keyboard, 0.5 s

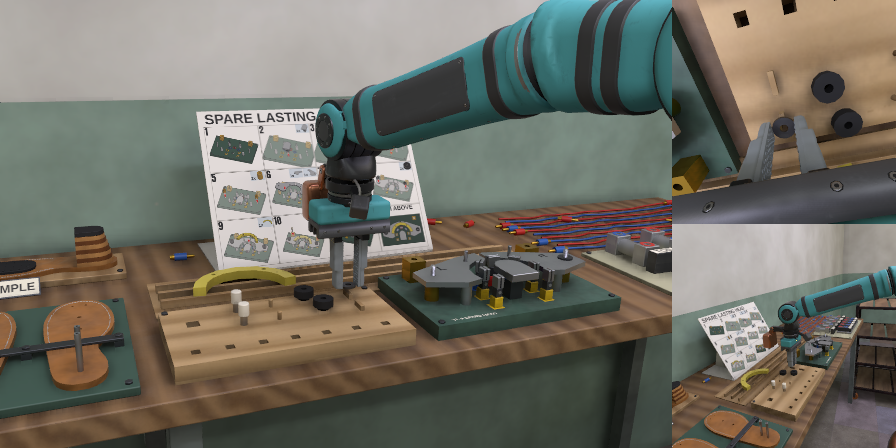R 24 349 917, 0 100 0, -93 0 -35, 23. Base. Camera 379, 0 28 96, 100 -2 0

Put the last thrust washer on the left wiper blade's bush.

> d67 r44 x23
